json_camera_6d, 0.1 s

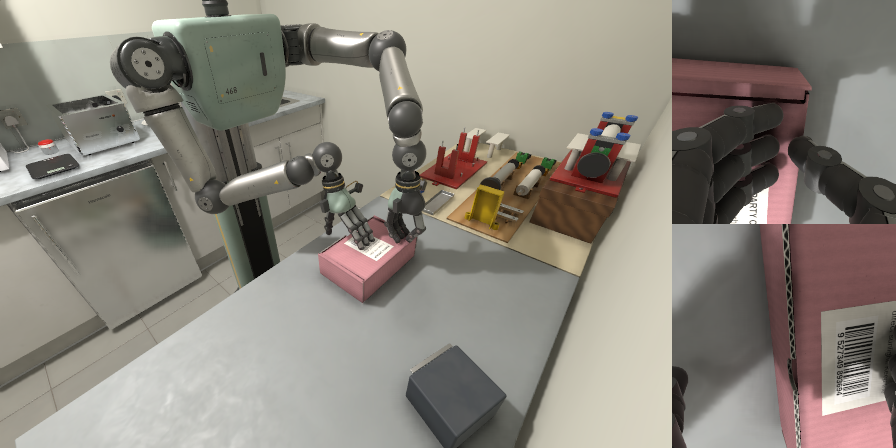R 29 32 871, 22 87 43, 69 18 -70, 126, tips 0 -76 145, 23 77 146, 0 77 145, -23 77 145. L 191 31 820, 9 82 56, 72 33 -61, 5, tips 0 12 145, 23 -10 147, 0 -11 147, -23 -10 146. Base. Camera 613, -4 -80 -59
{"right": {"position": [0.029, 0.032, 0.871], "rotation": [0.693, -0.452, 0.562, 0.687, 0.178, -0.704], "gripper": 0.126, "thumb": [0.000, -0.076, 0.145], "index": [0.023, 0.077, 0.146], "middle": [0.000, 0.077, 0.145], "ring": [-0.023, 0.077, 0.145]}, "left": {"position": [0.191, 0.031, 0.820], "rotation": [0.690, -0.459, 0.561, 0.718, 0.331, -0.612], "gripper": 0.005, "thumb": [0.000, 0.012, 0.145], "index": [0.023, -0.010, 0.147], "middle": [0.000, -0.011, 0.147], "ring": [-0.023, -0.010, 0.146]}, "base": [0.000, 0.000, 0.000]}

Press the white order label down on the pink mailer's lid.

{"right": {"position": [0.011, 0.028, 0.888], "rotation": [0.694, -0.448, 0.563, 0.691, 0.197, -0.695], "gripper": 0.120, "thumb": [0.000, -0.075, 0.145], "index": [0.023, 0.071, 0.148], "middle": [0.000, 0.071, 0.147], "ring": [-0.023, 0.071, 0.147]}, "left": {"position": [0.191, 0.039, 0.826], "rotation": [0.689, -0.460, 0.559, 0.718, 0.331, -0.612], "gripper": 0.009, "thumb": [0.000, 0.012, 0.145], "index": [0.023, -0.013, 0.149], "middle": [0.000, -0.015, 0.149], "ring": [-0.023, -0.016, 0.149]}, "base": [0.000, 0.000, 0.000]}
